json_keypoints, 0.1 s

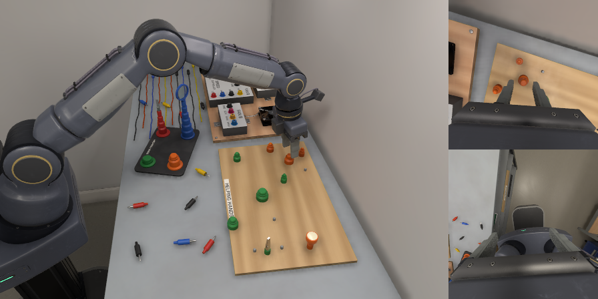R 304 54 324, 0 0 -100, 0 -100 0, 110. L 136 806 62, 1 13 -99, 99 -13 -1, 40. Base. Camera 711 338 671, -70 32 -64, 44 90 -3
{"right": {"points": [304.1, 54.3, 444.0, 303.9, 119.1, 323.9, 303.9, -10.9, 324.1]}, "left": {"points": [134.9, 789.7, 181.3, 166.2, 801.6, 62.2, 106.6, 809.6, 62.5]}, "base": [0.0, 0.0, 0.000]}

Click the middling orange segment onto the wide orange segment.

{"right": {"points": [303.9, 54.1, 444.0, 303.8, 119.0, 324.0, 303.8, -11.0, 324.1]}, "left": {"points": [134.8, 789.1, 178.6, 166.3, 801.3, 59.6, 106.7, 809.4, 59.9]}, "base": [0.0, 0.1, 0.000]}
